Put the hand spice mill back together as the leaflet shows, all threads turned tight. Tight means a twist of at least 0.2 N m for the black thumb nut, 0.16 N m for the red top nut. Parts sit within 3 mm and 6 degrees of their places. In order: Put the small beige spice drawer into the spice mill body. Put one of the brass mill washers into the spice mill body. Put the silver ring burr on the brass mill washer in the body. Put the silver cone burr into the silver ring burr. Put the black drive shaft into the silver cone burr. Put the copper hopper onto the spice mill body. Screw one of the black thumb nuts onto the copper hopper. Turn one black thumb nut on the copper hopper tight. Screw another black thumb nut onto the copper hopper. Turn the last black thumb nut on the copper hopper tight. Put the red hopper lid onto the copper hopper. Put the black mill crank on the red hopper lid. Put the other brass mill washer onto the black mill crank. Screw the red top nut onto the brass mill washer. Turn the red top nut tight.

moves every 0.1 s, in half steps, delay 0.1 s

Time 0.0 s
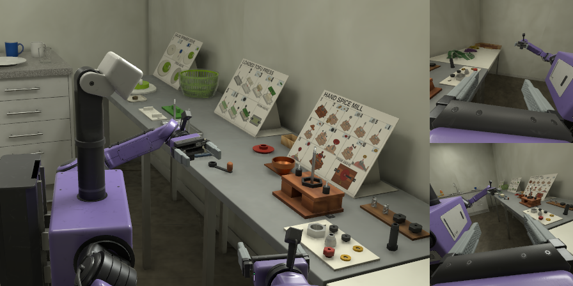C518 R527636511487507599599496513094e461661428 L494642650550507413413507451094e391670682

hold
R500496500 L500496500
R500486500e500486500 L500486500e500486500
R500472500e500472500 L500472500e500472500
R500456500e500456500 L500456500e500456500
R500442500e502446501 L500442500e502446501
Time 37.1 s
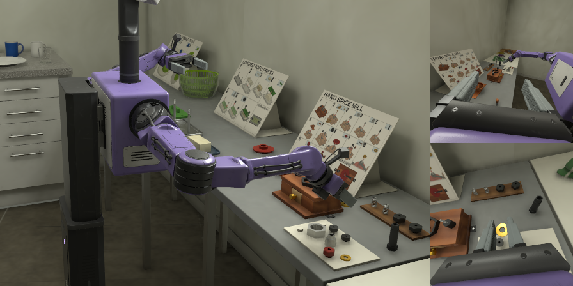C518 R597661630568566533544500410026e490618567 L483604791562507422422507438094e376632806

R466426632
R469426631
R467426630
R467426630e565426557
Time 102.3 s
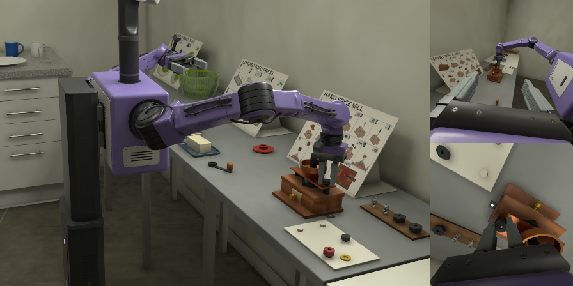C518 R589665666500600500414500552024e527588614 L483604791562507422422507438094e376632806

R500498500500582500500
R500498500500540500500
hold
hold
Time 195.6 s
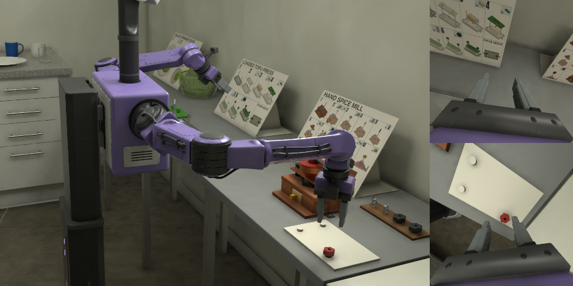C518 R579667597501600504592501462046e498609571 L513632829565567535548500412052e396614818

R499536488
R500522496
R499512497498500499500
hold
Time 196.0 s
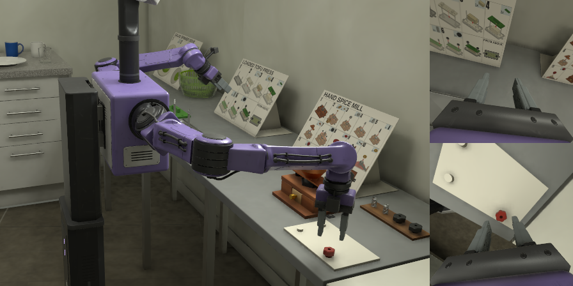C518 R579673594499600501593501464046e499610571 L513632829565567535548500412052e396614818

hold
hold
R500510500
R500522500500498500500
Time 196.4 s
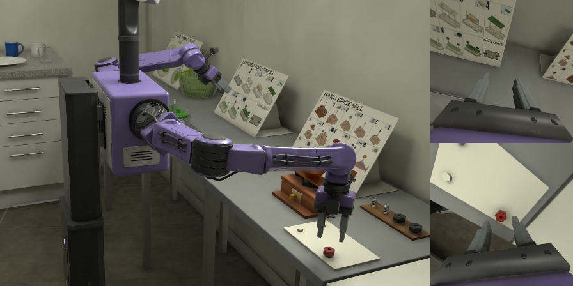C518 R579674594500600500593500464046e499610571 L513632829565567535548500412052e396614818

R499538502
R500546500500496500500
R498550499
R498546499
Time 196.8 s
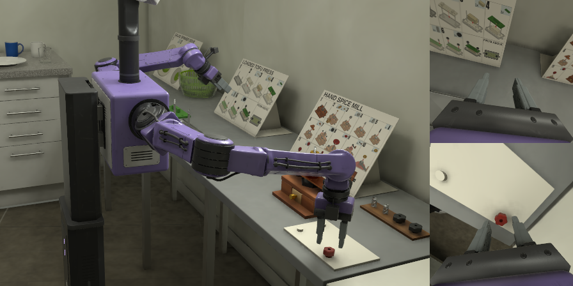C518 R579679594500600500594500466046e499610571 L513632829565567535548500412052e396614818

R498536499
R500526500
hold
hold
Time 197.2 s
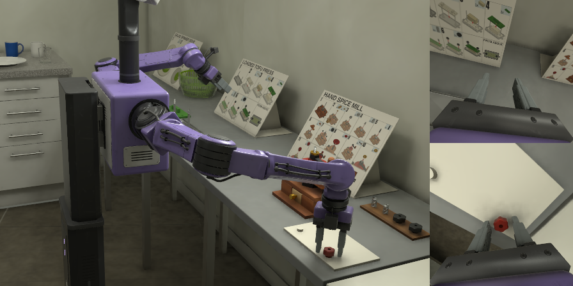C518 R579685594500600500594500466046e500611572 L513632829565567535548500412052e396614818

hold
R500500500500500500478
hold
hold
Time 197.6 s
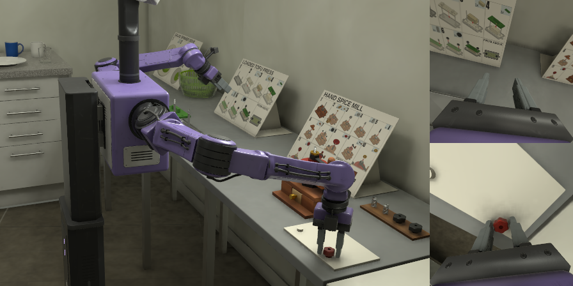C518 R579686594500600500594500466029e500611572 L513632829565567535548500412052e396614818

hold
hold
R499498502500500500492
hold
hold
R500500500
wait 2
R500488500
R500474500
R499450506500498500500
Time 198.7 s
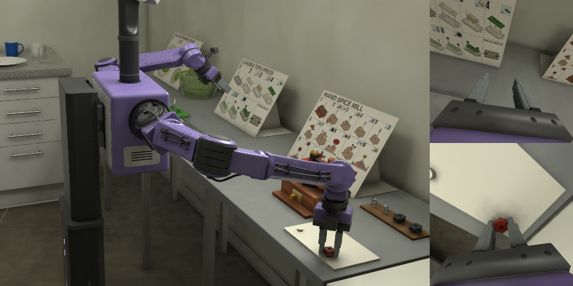C518 R579685594500600500594500466029e500610572 L513632829565567535548500412052e396614818

R498432517500492500500
R495428540500484500500
R490432565500474500500
R488438591499464502500
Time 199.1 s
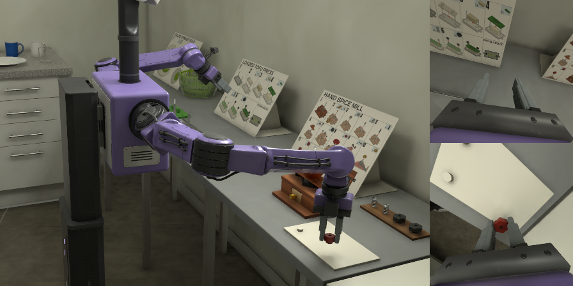C518 R579675597500600500596500471029e499610571 L513632829565567535548500412052e396614818

R486438608500456500500
R485438619500450500500e529474522
R483438622500450500500e530470525
R482438624500448500500e537466533
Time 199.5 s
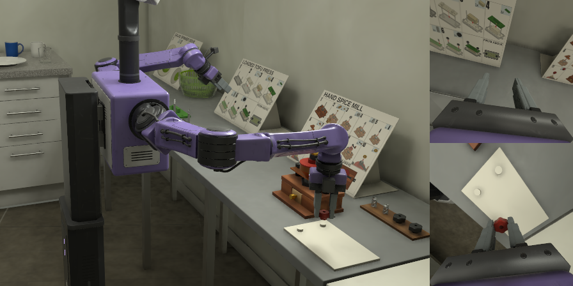C518 R577665613500600500600500494029e502606573 L513632829565567535548500412052e396614818

R482438624502450501500e538456538
R485438623502448501500
R485438623502450501500
R489438623502450501500
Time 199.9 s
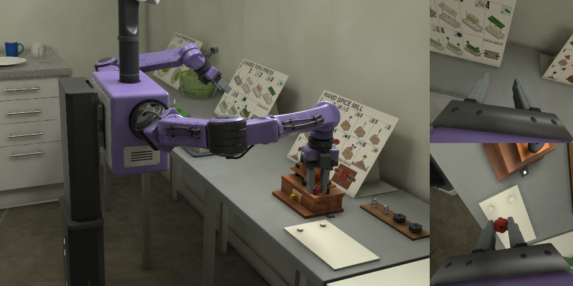C518 R574656633500600500598500521029e508600579 L513632829565567535548500412052e396614818

R492438622500450500500
R497438621500448500500
R502438621500448500500
R511438621502448501500
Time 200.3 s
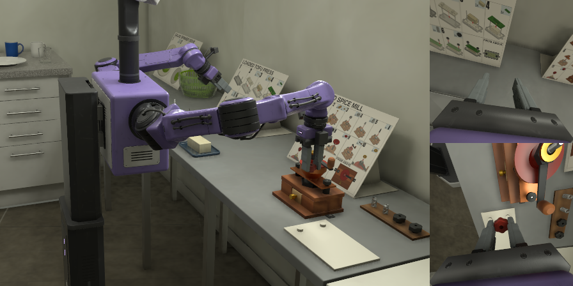C518 R573646652500600499588500547029e515591589 L513632829565567535548500412052e396614818

R519438621502450501500
R536440616502452501500
R546446610501454498500
R548456593501460498500
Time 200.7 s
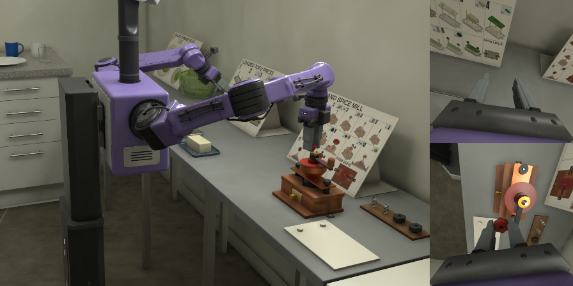C518 R576636670499600500572501569029e521584605 L513632829565567535548500412052e396614818

R542472574501468498500
R531496548501478498500
R521516529
R511524513
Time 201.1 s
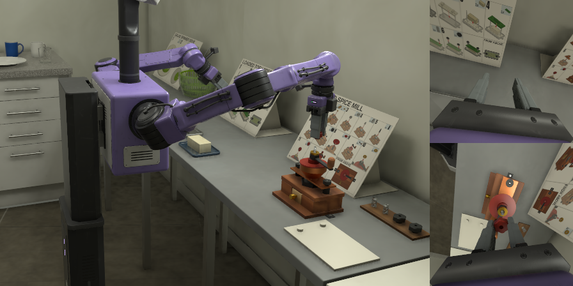C518 R582632682499600500559501581029e525581620 L513632830565567535548500412052e396614818

R505522503
R502514501
L500500500
R500502500
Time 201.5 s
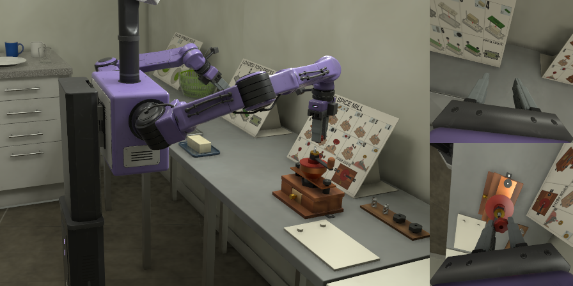C518 R583636683500600500558500581029e526583622 L513632829565567535548500412052e396614818

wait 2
R498502499
R496504500
R493508501
R491510500
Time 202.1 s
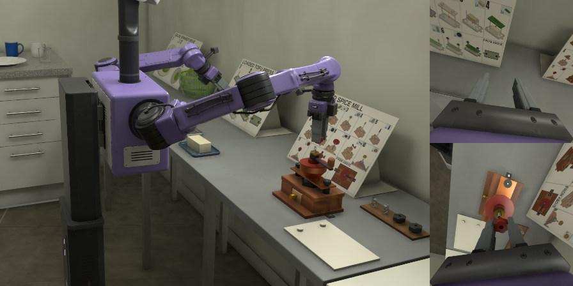C518 R583636684500600500558500581029e526583621 L513632829565567535548500412052e396614818

R490512502
R490514502
R493514501
R496514500
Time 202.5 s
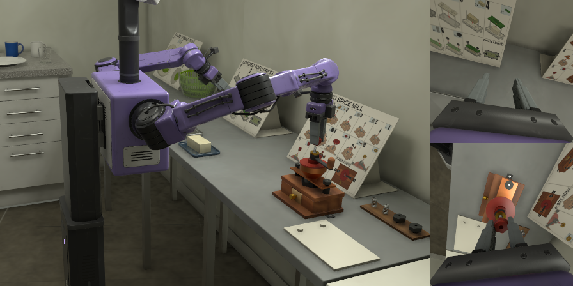C518 R582638684500600500558500581029e526584620 L513632829565567535548500412052e396614818

R497514501
R498516499
R500516500
R500520500
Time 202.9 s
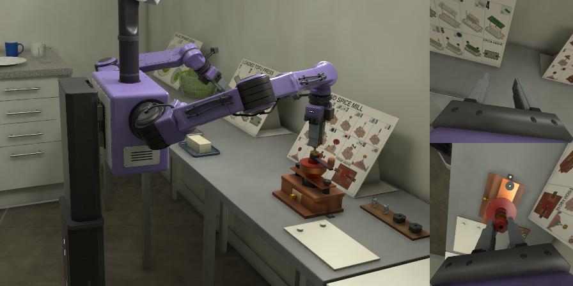C518 R581640684500600500558500581029e526584620 L513632829565567535548500412052e396614818

R500516500
hold
hold
hold
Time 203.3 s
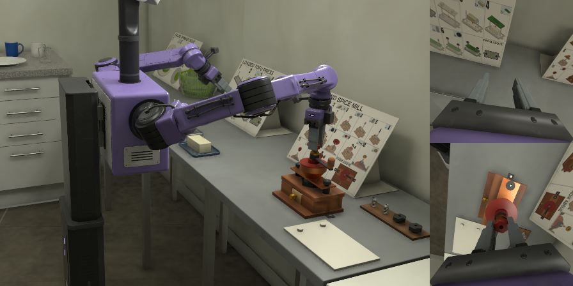C518 R581643684500600500558500581029e527585619 L514632829565567535548500412052e396614818

R499502502500542500500
R499502502500586500500
R499502502500624500500
R499502502500638500500
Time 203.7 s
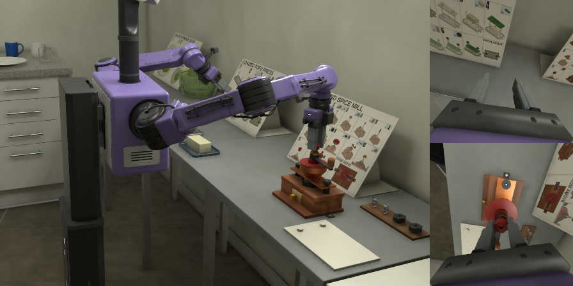C518 R581643684500600500576500565029e527586620 L513632829565567535548500412052e396614818

R499502502500644500500
R499502502500644500500
R499502502500646500500
R501502503500644500500
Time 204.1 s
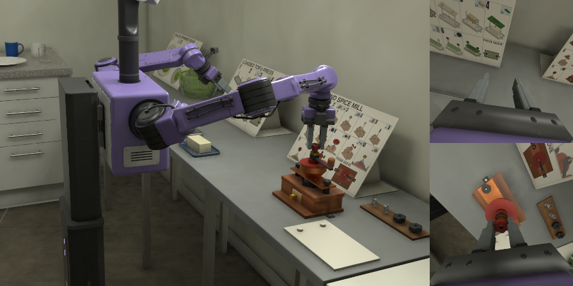C518 R581643683500600500600500494029e527586619 L513632829565567535548500412052e396614818

R502502501500646500500
R502502501500644500500
R502502501500646500500
R502502501500644500500e504512497
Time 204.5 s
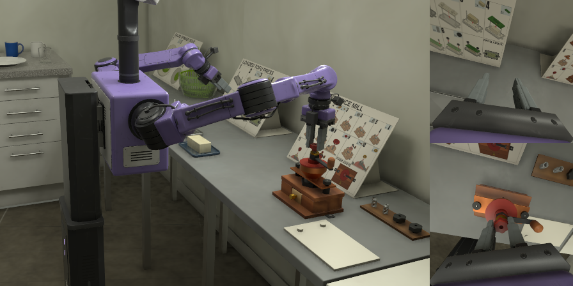C518 R581643684500600500559500419029e527587619 L513632829565567535548500412052e396614818

R502502501500644500500
R502502501500644500500
R502502501500644500500
R502502501500646500500
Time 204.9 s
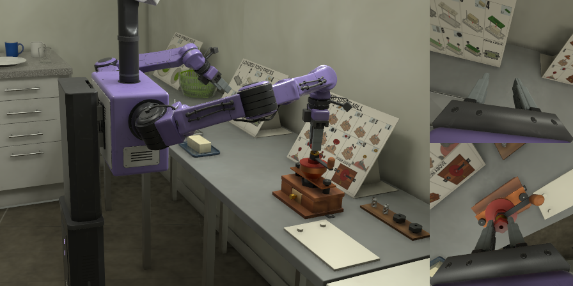C518 R581643684500600500495500400029e528588619 L513632829565567535548500412052e396614818

R503502499500644500500
R503502499500644500500
R503502499500644500500
R503502499500644500500
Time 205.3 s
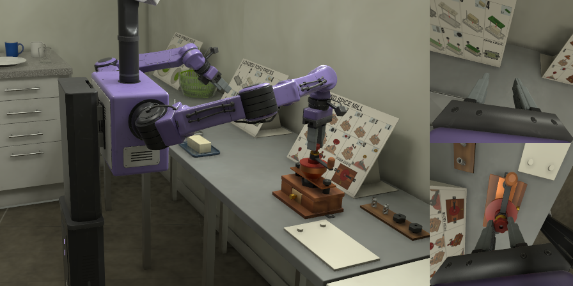C518 R581643684500600500426500433029e528589619 L513632829565567535548500412052e396614818

R501502498500644500500
R501502498500644500500
R501502498500644500500
R501502498500644500500
